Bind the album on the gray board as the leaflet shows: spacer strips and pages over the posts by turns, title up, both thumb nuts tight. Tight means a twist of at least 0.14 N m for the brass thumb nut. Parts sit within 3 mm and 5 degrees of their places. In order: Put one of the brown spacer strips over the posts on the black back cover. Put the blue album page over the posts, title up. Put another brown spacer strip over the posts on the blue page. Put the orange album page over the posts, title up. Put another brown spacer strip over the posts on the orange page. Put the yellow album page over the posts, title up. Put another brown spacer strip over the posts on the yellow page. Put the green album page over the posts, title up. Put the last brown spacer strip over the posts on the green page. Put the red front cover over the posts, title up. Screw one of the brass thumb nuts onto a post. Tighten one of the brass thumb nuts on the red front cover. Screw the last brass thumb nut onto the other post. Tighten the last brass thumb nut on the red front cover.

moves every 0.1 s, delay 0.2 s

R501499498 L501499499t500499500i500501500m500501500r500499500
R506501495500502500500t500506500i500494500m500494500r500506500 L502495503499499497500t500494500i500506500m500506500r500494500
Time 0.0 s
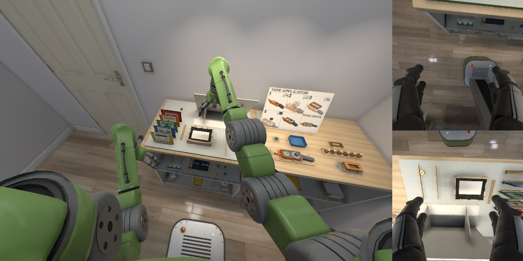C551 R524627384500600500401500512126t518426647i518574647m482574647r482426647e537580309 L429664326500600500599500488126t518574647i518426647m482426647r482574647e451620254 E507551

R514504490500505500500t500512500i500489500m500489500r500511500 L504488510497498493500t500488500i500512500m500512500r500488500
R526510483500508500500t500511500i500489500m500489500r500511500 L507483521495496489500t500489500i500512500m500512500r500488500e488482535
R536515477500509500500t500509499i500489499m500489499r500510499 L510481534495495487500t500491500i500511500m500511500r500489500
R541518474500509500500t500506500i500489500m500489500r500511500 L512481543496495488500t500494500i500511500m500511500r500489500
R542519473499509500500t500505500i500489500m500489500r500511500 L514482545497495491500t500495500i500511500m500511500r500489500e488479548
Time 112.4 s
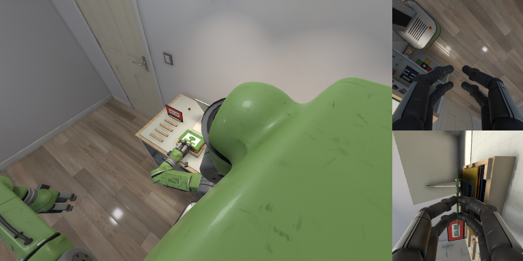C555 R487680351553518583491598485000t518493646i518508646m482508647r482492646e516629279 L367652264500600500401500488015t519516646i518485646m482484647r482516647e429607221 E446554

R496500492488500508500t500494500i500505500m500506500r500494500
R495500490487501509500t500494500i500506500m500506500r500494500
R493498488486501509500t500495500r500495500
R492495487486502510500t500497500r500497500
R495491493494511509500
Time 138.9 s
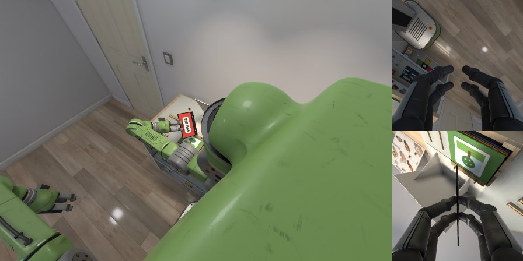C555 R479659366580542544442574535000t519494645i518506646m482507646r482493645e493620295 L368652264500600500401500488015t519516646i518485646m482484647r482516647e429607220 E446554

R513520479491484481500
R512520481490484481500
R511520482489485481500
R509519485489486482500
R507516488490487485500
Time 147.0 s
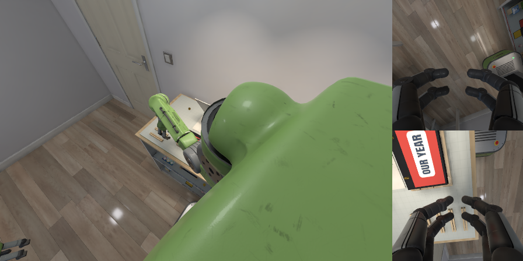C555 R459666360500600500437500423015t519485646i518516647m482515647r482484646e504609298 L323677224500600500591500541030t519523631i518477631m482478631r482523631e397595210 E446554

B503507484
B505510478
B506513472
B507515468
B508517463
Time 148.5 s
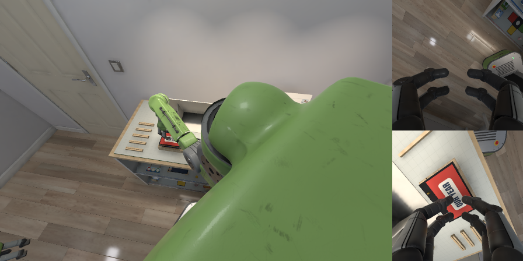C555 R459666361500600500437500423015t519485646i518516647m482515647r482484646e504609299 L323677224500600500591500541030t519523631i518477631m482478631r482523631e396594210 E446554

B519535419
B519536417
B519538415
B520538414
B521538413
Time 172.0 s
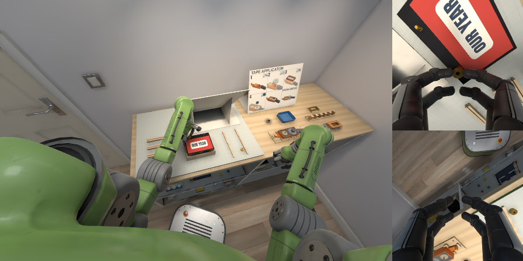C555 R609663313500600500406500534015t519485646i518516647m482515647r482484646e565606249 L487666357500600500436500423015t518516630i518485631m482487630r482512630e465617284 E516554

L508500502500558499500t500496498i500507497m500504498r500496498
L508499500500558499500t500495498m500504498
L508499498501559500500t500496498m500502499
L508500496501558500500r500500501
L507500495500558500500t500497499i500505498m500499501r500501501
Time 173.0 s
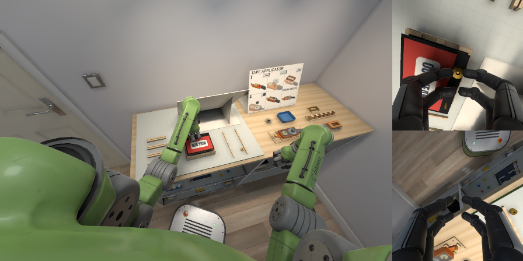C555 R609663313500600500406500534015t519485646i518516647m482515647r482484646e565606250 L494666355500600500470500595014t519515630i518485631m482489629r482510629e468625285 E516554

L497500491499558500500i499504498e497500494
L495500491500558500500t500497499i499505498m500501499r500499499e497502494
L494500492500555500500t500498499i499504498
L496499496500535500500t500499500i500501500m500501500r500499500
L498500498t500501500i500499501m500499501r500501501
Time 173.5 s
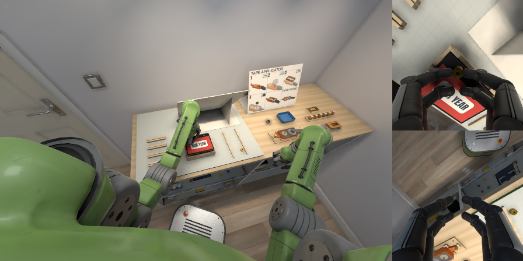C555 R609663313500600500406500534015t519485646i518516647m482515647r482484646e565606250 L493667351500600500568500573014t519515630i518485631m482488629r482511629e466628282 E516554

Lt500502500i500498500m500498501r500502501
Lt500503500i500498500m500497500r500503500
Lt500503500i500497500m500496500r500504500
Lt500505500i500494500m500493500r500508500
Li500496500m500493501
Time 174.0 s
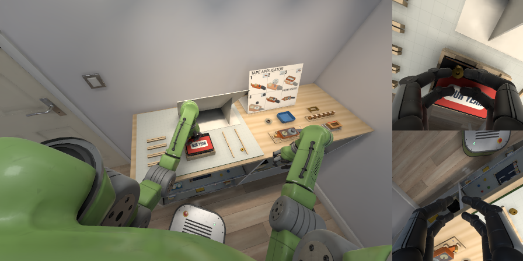C555 R609663313500600500406500534015t519485646i518516647m482515647r482484646e565606249 L493667350500600500582500557019t519518630i518482631m482487629r482513630e466628282 E516554

Lt500502500r500506501
Li500500499m500497501
hold
hold
hold
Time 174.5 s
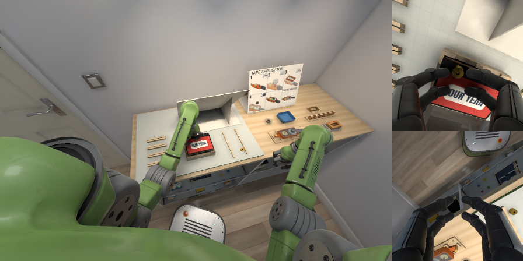C555 R609663313500600500406500534015t519485646i518516647m482515647r482484646e565606249 L493667350500600500582500558027t519522630i518479630m482479630r482521630e466628282 E516554

hold
L501498501500483500500
L503496504500464500500
L504496506500451500500
L503497507500445500500
L502498507500443500500
L500499508500442500500
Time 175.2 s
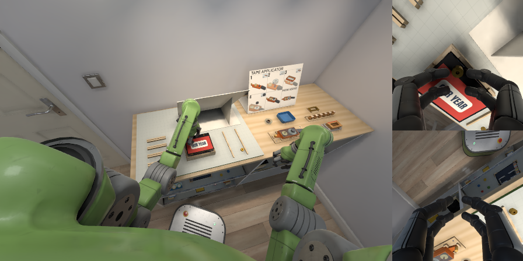C555 R609663313500600500406500534015t519485646i518516647m482515647r482484646e565606249 L494666353500600499531501595027t519522630i518479630m482479630r482521630e467624284 E516554

L498500508501442500500
L496499507501442500500e500494505
L494499506500442500500
L493499506500442500500
L492500504500442500500
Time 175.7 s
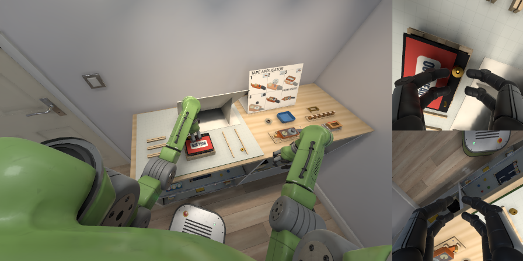C555 R609663313500600500406500534015t519485646i518516647m482515647r482484646e565606249 L493666357500600499431501573027t519522630i518479630m482479630r482521630e467618286 E516554

L491500502501441500500
L491499500501441500500
L491499498500442500500
L491499496500442500500
L491500495500442500500
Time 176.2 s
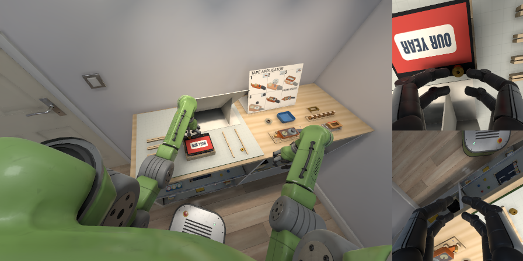C555 R609663313500600500406500534015t519485646i518516647m482515647r482484646e565606249 L489666358500600500403500475027t519522630i518479630m482479630r482521630e465613285 E516554

L493499493500442500500e497495494
L494499492500442500500e498500494
L496499491500442500500e498504494
L497500490499441500500e498505494
Re500500501 L500500490499441500500e499506495
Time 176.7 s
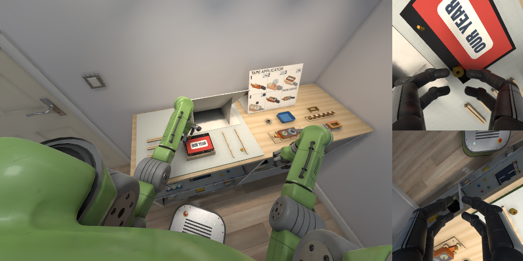C555 R609663313500600500406500534015t519485646i518516647m482515647r482484646e565606249 L486666355500600500475500403027t519522630i518479630m482479630r482521630e464611281 E516554

L501499491500442500500e500503495
Re500498501 L503499492500442501500e500503495
Re500498501 L505500492500441500500e501503496
L507500493500442500500e501500497
Re500503501 L508501494500442500500t500496500i500502500m500503500r500497500e501497498
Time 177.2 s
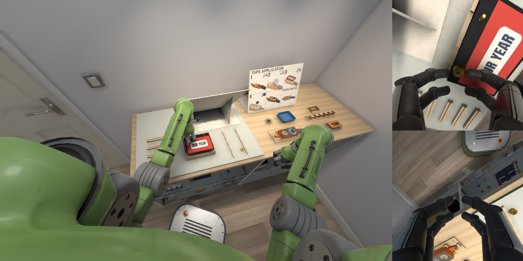C555 R609662313500600500406500534015t519485646i518516647m482515647r482484646e566605249 L487665351500600500573500432027t519522630i518479630m482479630r482521630e463613278 E516554

L508502497500441500500t500494500i500505500m500505500r500495500e502495500
L507502498500445500500e503499502
Re500499501 L505500499500465500500t500497500i500505500m500505500r500495500e502503503
Lt500502500i500501500m500501500r500499500
Lt500500499i500503498m500503498r500497498
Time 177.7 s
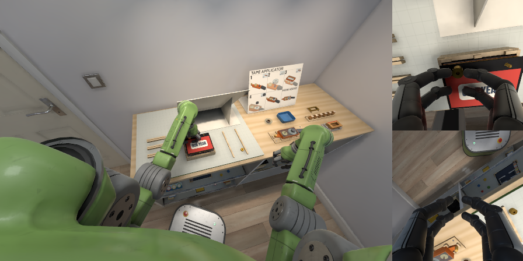C555 R609663313500600500406500534015t519485646i518516647m482515647r482484646e565606250 L491666349500600500598500519017t519516630i518483630m482484630r482516630e464613278 E516554

Lt500497498i500507497m500506497r500494497
L499500499500503500500t500496498i500507497m500506497r500494497
L497500499500518500500t500499499i500503498m500501499r500499499
L494500499500535500500t500497499i500505498m500501500r500499500
L492500500500548500500i500504499m500500501r500500501
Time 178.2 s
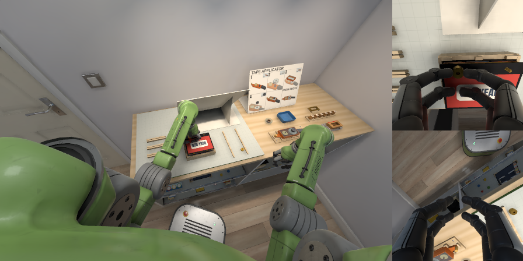C555 R609662313500600500406500534015t519485646i518516647m482515647r482484646e566605249 L490666349500600500599500510016t519516630i518485630m482490628r482510628e464613278 E516554

L492499502500555499500i500505499m500502500r500498500
L492499504500558499500t500497499i500506498
L493500505500558500500t500496499i500507497m500503499r500497499
L494500506500559500500t500496498i500507497
L496500507500559500500t500494498i500509497m500504499r500496499
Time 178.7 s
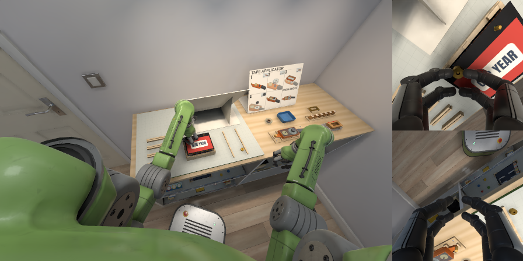C555 R609662313500600500406500534015t519485646i518516647m482515647r482484646e566606250 L487666351500600499564499423014t519516630i518485630m482491628r482509628e463617279 E516554

L498500508500559500500i500508498m500502500r500498500
L499500508500558500500t500496499i500507498m500500501r500500501
L501500508500558500500i500505498m500498501r500502501
L503500507500558500500t500497499i500504498m500497501r500503501
L505500506500558499500t500498499i500503499m500497501r500503501
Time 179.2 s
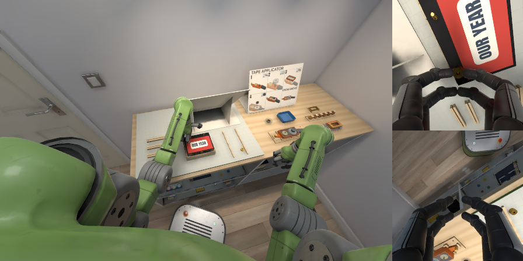C555 R609662313500600500406500534015t519485646i518516647m482515647r482484646e566606250 L486666356500600499463499407014t519515630i518486630m482492628r482508628e464620284 E516554

L506501505500559499500
L507500503501559500500i500503499m500498501r500502501
L508500502501558500500t500498500
L508500500500558500500i500503499
L508500498500559500500
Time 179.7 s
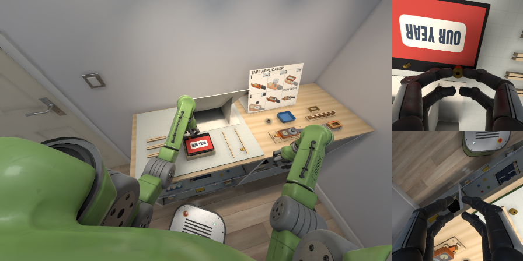C555 R609662313500600500406500534015t519485646i518516647m482515647r482484646e565605249 L489666358500600500401500487015t519516630i518485631m482489630r482511629e466624288 E516554

L507500496500558499500t500498499
L507500494500558499500e502502497
L506500493500558500500e501500496
L504500492500559500500t500498499i500504499m500501500r500499500e500500494
Re501504501 L502500491500558499500e499501493
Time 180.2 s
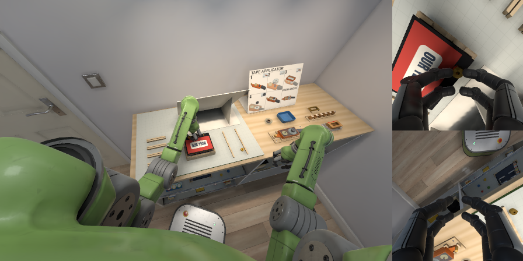C555 R609663313500600500406500534015t519485646i518516647m482515647r482484646e565606249 L493667356500600499441500581015t519515631i518485631m482489630r482511630e468626287 E516554

L501500490500559499500t500497499i500505498e498501493
L499500490500559499500e498502493
L497500491500558500500t500498499e497501493
L495500492500558500500i500504499e497503493
L494500493500555499500i500503499
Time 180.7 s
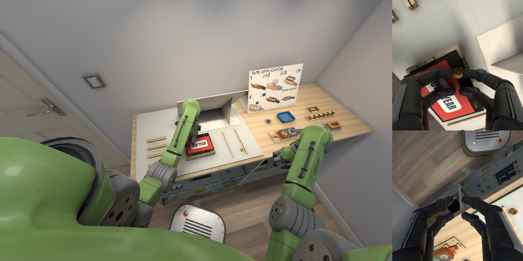C555 R609664313500600500406500534015t519485646i518516647m482515647r482484646e565607249 L494667352500600499543501590014t519515631i518485631m482490630r482510630e467627283 E516554

L496500496500535499500t500499500i500501500
L498500498500513500500t500501500i500499500m500499500r500501500
Li500499500m500498500r500502500
Lt500502500i500498500m500497500r500503500
Lt500503500i500497500m500497500r500503500
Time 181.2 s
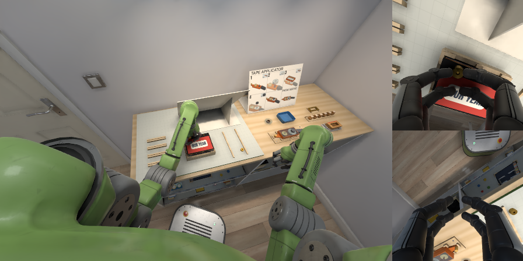C555 R609663313500600500406500534015t519485646i518516647m482515647r482484646e566607250 L492667350500600500583500556017t519516631i518484631m482489630r482511630e466629282 E516554

Lt500506500i500494500m500492500r500508500
Lt500504500i500495500m500492501r500508501
Li500498500m500493501
hold
Lr500502500
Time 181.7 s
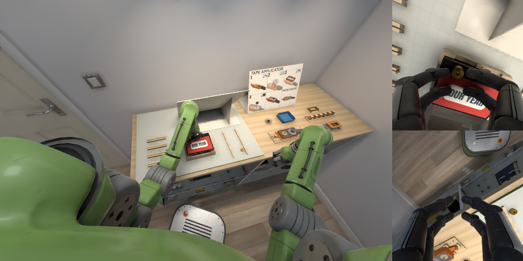C555 R609663313500600500406500534015t519485646i518516647m482515647r482484646e565607249 L492667350500600499582500557027t519522631i518478631m482480630r482520630e466629282 E516554

Lr500501500
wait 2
L501498501500482500500
L503497503501463500500
L504497505501450500500
L504498507500445500500
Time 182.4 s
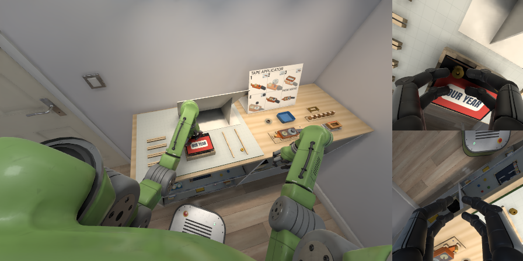C555 R609663313500600500406500534015t519485646i518516647m482515647r482484646e565607249 L493667351500600500565500576027t519522631i518479631m482479631r482521630e466627282 E516554

L502499508500443500500
L500499508500442500500
L497499507500441500500
L496499507501442500500
L495500506501442500500e499494504
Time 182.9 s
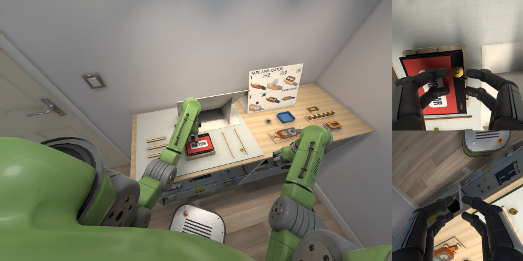C555 R609663313500600500406500534015t519485646i518516647m482515647r482484646e565607249 L494666355500600499467501594027t519522631i518479631m482479631r482521630e467620285 E516554

L493499505501441499500
L491499504500441499500
L491499502500442500500
L491499500500442500500
L491500498500442500500
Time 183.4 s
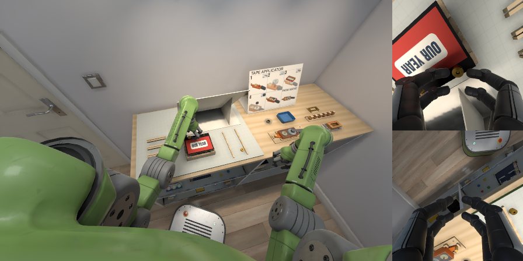C555 R609663313500600500406500534015t519485646i518516647m482515647r482484646e565607249 L491666358500600500401500516027t519522631i518479631m482479631r482521630e466616286 E516554

L491500497500442500500
L492500495500442500500
L493499493500442500500e497496494
L494499492500442500500e497501493
L495499491500442500500e498502493
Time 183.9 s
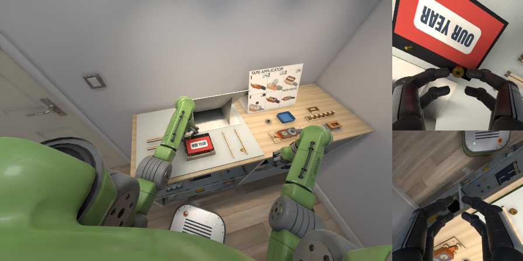C555 R609663313500600500406500534015t519485646i518516647m482515647r482484646e566607249 L487667356500600500438500421027t519522631i518479631m482479631r482521630e464612283 E516554

L498499491500442500500e498503493
L500500490500441500500e499503494
L502500490500442500500e499503494
L503499491500442500500e500502495
L505499492500442500500e500501497
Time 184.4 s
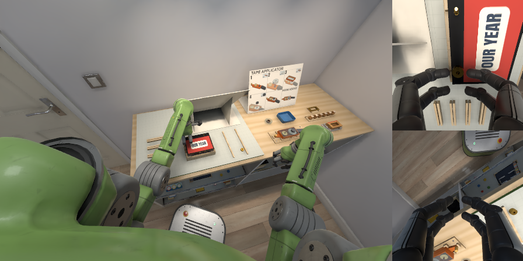C555 R609663313500600500406500534015t519485646i518516647m482515647r482484646e566607250 L486666352500600500539500408027t519522631i518479631m482479631r482521630e463613279 E516554

L506500494500441500500e501502498
L507501495500441500500t500497500i500503500m500503500r500497500e502500499
L508502497500441499500t500494500i500505500m500505500r500495500e502499500
L508502498500446499500i500505500e502499502
L505502499500465500500i500505500m500505500r500495500e502500502
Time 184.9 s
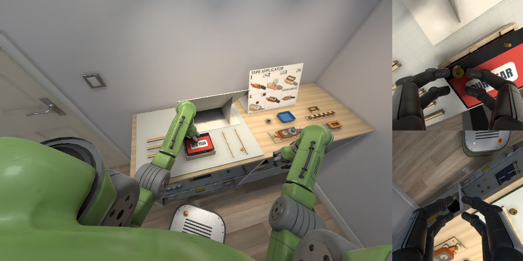C555 R609663313500600500406500534015t519485646i518516647m482515647r482484646e566607250 L489667350500600500600500490022t519519631i518481631m482481631r482519630e464613277 E516554

Lt500502500i500501500m500501500r500499500
Lt500500498i500504497m500503498r500497498
Lt500497498i500507496m500506497r500494497
L499500499500503500500t500495497i500509495m500508496r500492496
L497499499500518500500m500506497r500494497
